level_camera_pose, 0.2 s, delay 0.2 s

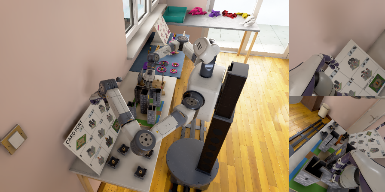R 29 881 1116, -4 100 -3, -29 -4 -96, 0, tips 16 39 125, 24 53 126, 7 54 126, -10 43 56, -22 42 51. L -267 763 805, 0 100 0, 83 0 -56, 74, tips 15 -3 124, 24 -91 126, 7 -91 125, -10 -40 66, -21 -39 59. Base. Camera 1060, -1 65 76, 100 2 0
R507720529496600497471496404000t500500500i500500500m500500500r500500500l500500500 L433691451500600500583500444074t500500500i500500500m500500500r500500500l500500500 B500500500

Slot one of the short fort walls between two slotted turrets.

R507730529496600497471496404000t502511497i498494498m500495498
